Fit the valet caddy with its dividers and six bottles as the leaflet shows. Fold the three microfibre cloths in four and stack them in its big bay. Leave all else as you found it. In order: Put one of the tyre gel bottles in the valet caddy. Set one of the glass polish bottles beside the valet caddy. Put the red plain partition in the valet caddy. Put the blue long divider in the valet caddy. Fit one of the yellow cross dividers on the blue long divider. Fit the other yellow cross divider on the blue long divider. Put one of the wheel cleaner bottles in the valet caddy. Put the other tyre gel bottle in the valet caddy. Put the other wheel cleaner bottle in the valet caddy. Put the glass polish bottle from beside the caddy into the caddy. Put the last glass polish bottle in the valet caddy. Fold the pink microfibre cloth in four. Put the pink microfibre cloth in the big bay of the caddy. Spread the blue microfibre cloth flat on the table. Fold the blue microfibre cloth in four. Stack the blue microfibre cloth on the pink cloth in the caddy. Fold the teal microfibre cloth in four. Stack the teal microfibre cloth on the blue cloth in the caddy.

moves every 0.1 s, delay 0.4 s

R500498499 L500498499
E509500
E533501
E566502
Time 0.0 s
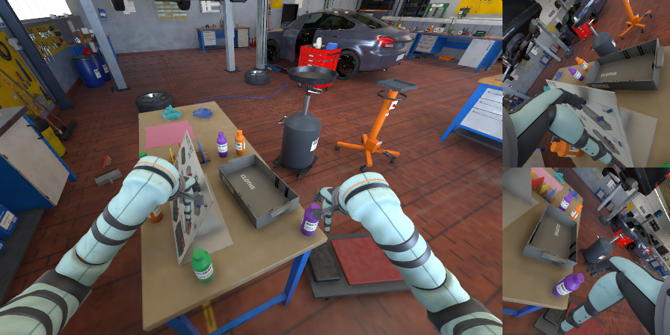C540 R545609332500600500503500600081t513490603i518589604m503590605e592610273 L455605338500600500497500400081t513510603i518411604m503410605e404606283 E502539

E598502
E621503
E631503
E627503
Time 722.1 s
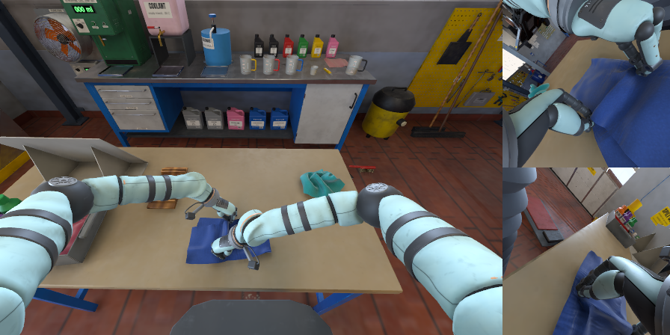C546 R474661306500600500400500504000t511539604i518541605m503541605e564586306 L476661338499600500400499508000t512460603i518453606m503465601e406578302 E500545

hold
R501501499m501488493
hold
hold
R501499499 L500498500
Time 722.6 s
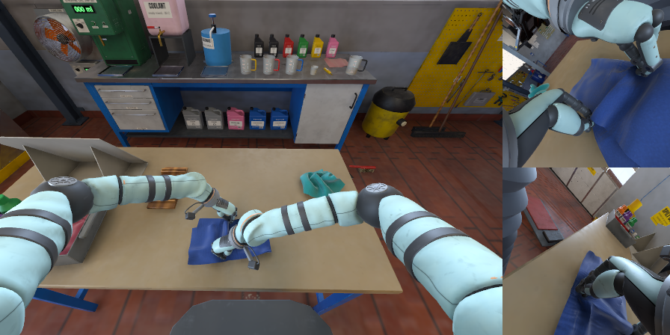C546 R474661306500600500400500504000t511543603i518538604m503540604e564586305 L475661338499600500400499508000t512460603i518453606m503465601e406578302 E500545

R501496499 L501495500
R501493500i497478486 L501493499
R501490499t507532479 L501491498500499500500
R500489498 L500489498m501504497
R500489498 L500489498
R501489499 L501489499i496528485
R501489500 L501490499
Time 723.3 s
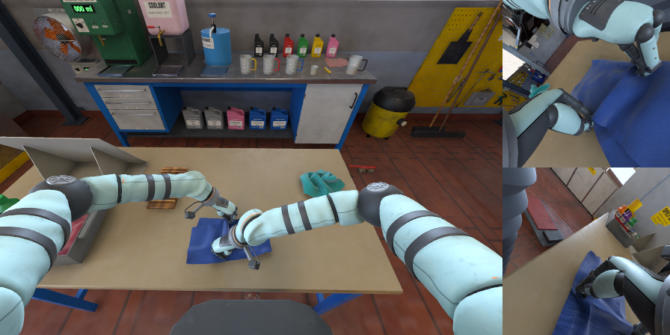C546 R475660306500600500400500504000t511543603i518538604m503540604e564586305 L476659337499600500400499508000t512459602i518454606m503464601e406577302 E500545

R501490500 L501491500500499499500
R500491499t502499499i500501500m501500500 L501492499
R500493499t501498500i501501501m500500501 L501493499
R501495499t501501498i501499500m500499500 L500495499
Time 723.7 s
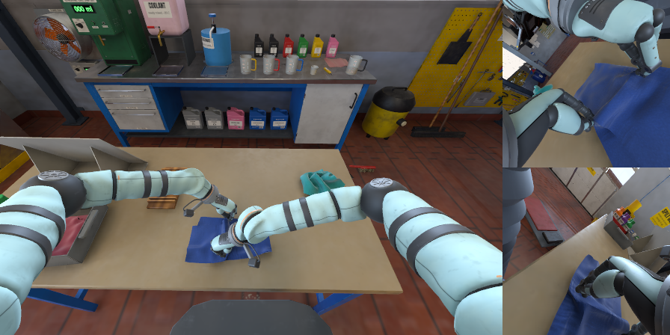C546 R475656306500600500400500503000t511543603i518538604m503540604e565583307 L476655337499600500400499508000t512459602i519454606m504464601e404574303 E500545

L500496499
Rt500498500i501501500m500501500
Rt499497500
Rt499498500 L501499499
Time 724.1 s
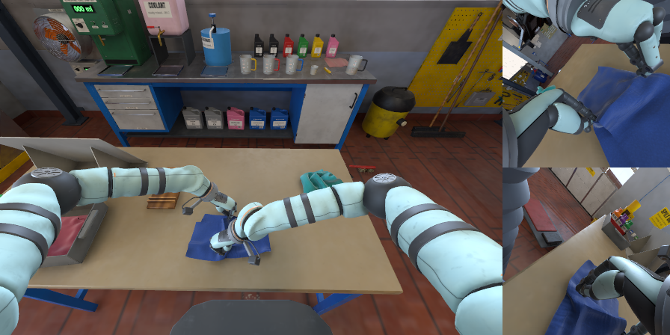C546 R475653306500600500400500504000t511541603i518540605m503541605e566581307 L476652337500600500400500507000t512457601i519455606m504466599e403572302 E500545

hold
Rt499500499m499500500
hold
Ri501502501
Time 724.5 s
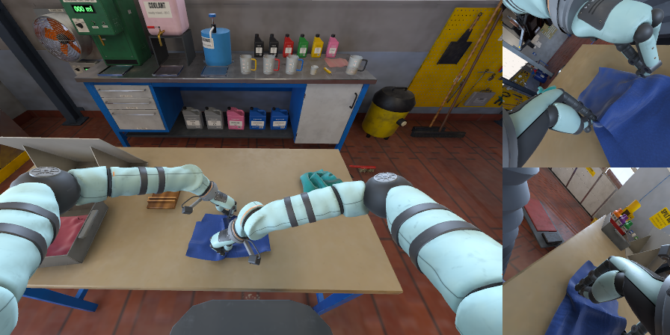C546 R475652306500600500400500504000t511539603i519539605m503542605e566581308 L476652337500600500400500507000t512456601i519455606m504466599e403572302 E500545

Rt499498500i502504501m500502501
R500499500t499494501i502507502m500504501
R501500501t499490501i501510502m499508501 Lt506474482
R501501501t499486501i501514502m499510501
R501502501501499500500t500493501i501509501m500506500
R501503500t501491501i500513501m501508500
R500503499500500500500t502489501i500515500m501511500
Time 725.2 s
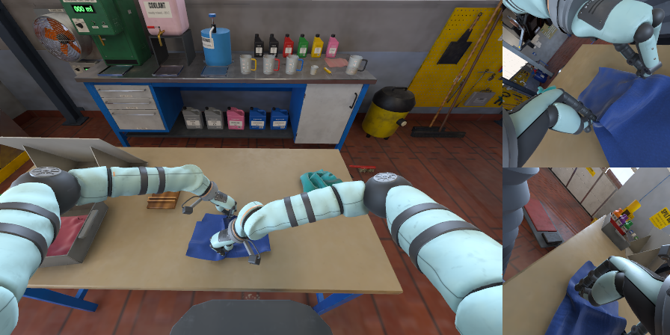C546 R475652307500600500400500504000t510537602i520541605m502544606e566581308 L476652337500600500400500507000t512456601i519455606m504466599e403572302 E500545

R500502499t502485501i500518499m501515500
R501502499t501484501i499517498m501515500
R501503500t501489500m501510499
R501503500i498506499
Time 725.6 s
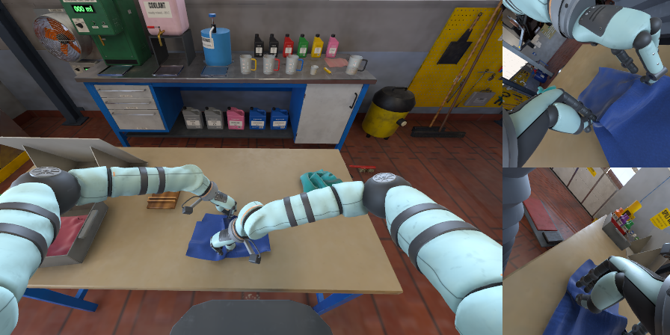C546 R475654307500600500400500503015t510525603i520551608m502554606e565581307 L476652337500600500400500507000t512456601i519455606m504466599e403572302 E500545

R501503499i499502499
R500503499t501500500i499500499
R500503499
R501503499
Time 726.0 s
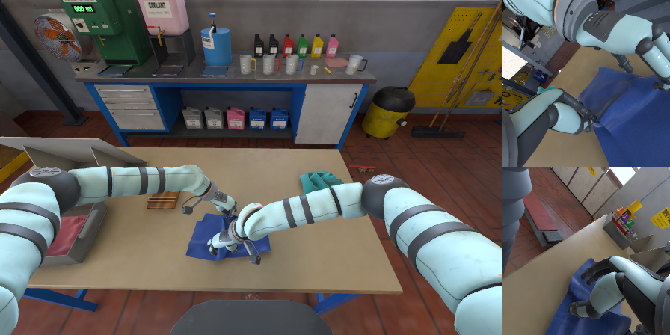C546 R475655308500600500400500503047t511510604i519569606m503569606e565582307 L476652337500600500400500507000t512456601i519455606m504466599e403572302 E500545

R501503499
R501502499
R501502499
R500502499
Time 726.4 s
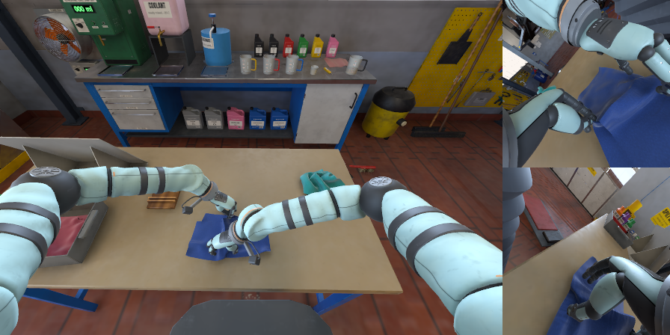C546 R475658308500600500400500503050t512508604i518570605m503571605e565583306 L476652337500600500400500507000t512456601i519455606m504466599e403572302 E500545

R500501499
hold
hold
hold
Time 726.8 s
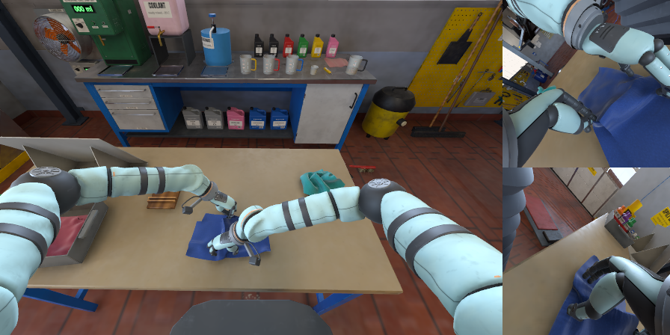C546 R475659308500600500400500503050t513508604i518570605m503571605e565584306 L476652337500600500400500507000t512456601i519455606m504466599e403572302 E500545

hold
R501500499
R501501499
R500501499
R500501499
R501501499
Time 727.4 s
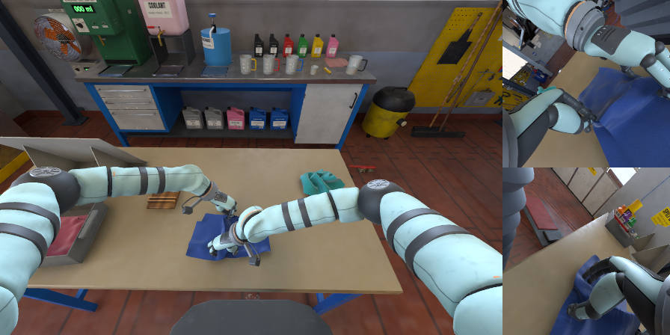C546 R475660308500600500400500503050t513508604i518570605m503571605e564584306 L476652337500600500400500507000t512456601i519455606m504466599e403572302 E500545

R501501499
hold
Rt500503500i500498500m500497500
Rt500508500i500495500m500498500
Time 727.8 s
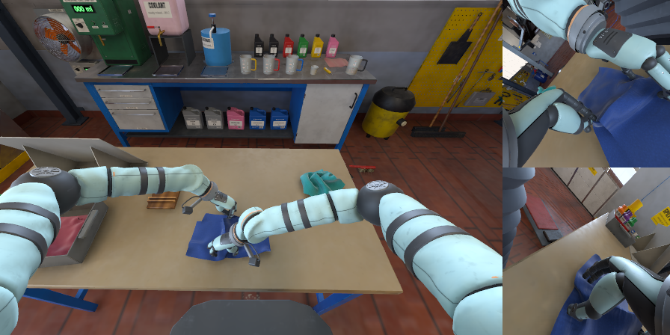C546 R475661308500600500400500503050t513508604i518570605m503571605e564585306 L476652337500600500400500507000t512456601i519455606m504466599e403572302 E500545

R501501499t501518498i499489499m500494499
Rt502526495i499483498m500491499
Rt502526493i499482496m500489498
Rt501515496i500487497m500491499
Rt500504499i500495499m500495500
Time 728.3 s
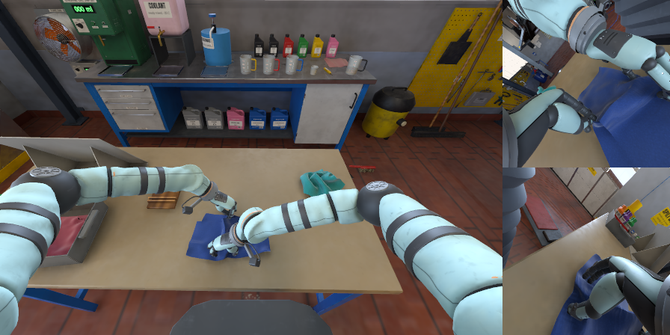C546 R475661308500600500400500503046t512510604i518569605m503570605e564585306 L476652337500600500400500507000t512456601i519455606m504466599e403572303 E500545

Rt499494503i500501501m500500501
Rt499486504i500507502m500504501
R500500499t499482505i501511503m500505502
Rt499485503i501511502m500506502
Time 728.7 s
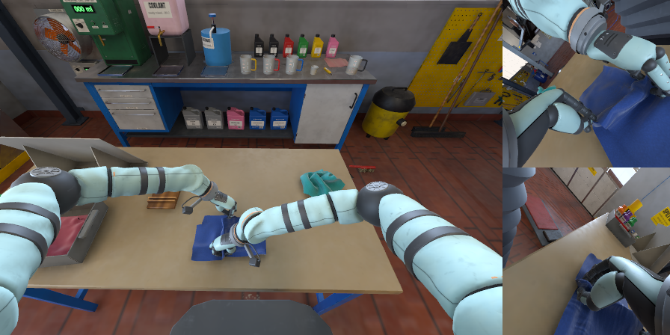C546 R475662308500600500400500503006t514536599i517551602m503558603e564586306 L476652337500600500400500507000t512456601i519455606m504466599e403572303 E500545

Rt499489502i501510502m500505502
R501501499t500492501i500508501
Rt500493500i500506500m500503501
Ri500505500
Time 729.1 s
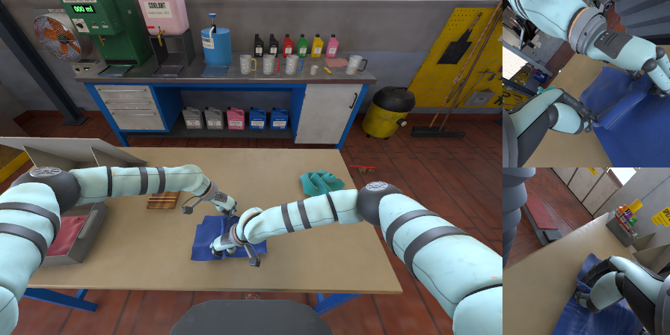C546 R475662308500600500400500503019t513526603i517555604m503559604e564586306 L476652337500600500400500507000t512456601i519455606m504466599e403572303 E500545

hold
R501501499t500502500i500499500m500498500
Rt500505500i500496500
Rm500497500
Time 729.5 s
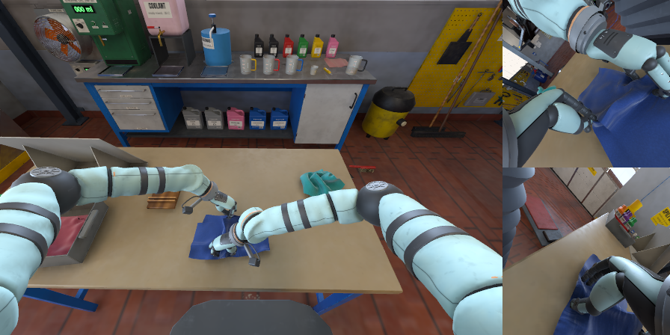C546 R475661308500600500400500503034t512516605i518563605m503562605e564585306 L476652338500600500400500507000t512456601i519455606m504466599e403572303 E500545

Rt500501500i500500501m500500501
Rt501516497i500491499m500495499
Rt503529491i499482495m500490497
Rt504535485i499476491m500487495
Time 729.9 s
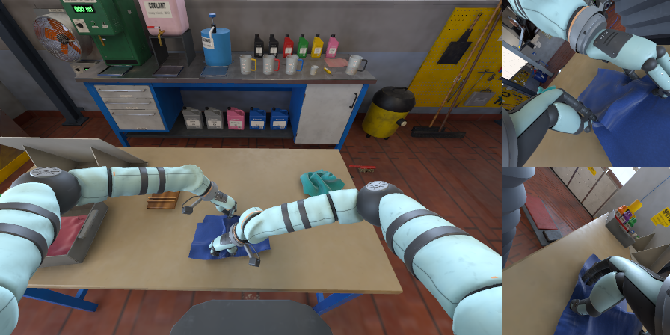C546 R475661308500600500400500503032t512517604i518562605m503561605e564585306 L476652338500600500400500507000t512456601i519455606m504466599e403572303 E500545

R501501499t503526487i499481492m500488496
Rt502512495i500490497m500494499
Rt501505499i501494499m501497501
R501501499t501501501i502496500
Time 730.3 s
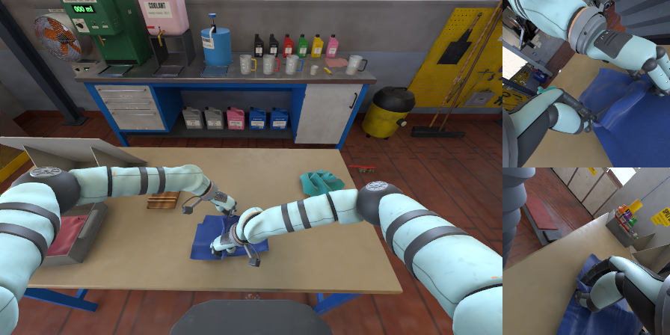C546 R475662308500600500400500503001t514537599i517550602m503552602e564586306 L476652337500600500400500507000t512456601i519455606m504466599e403572303 E500545

Rt500498501i501497500
Rt500498501i500498500m500499500
R501501499t500496502i500500501m500500501
Rt499493503i500502502m499501502
Rt500498501i500502501m500501501
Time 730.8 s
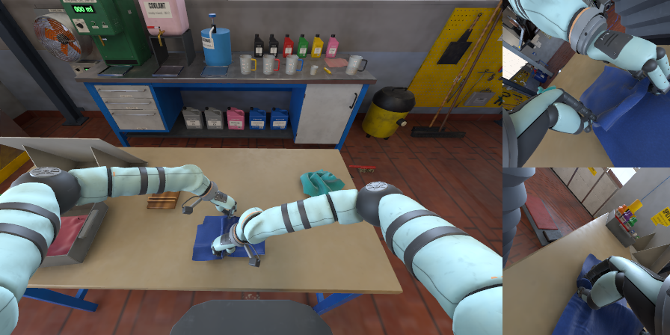C546 R475662308500600500400500503002t514535601i518549604m504550604e564586306 L476652338500600500400500507000t512456601i519455606m504466599e403572303 E500545

Rt501509498i500496499m500498500
Rt501514495i500494497m500497498
Rt501515494i500492497m500496498
Rt503524488i499485494m500492497
Rt504527485i499483492m500491497
Rt504529483i499481491m500490496
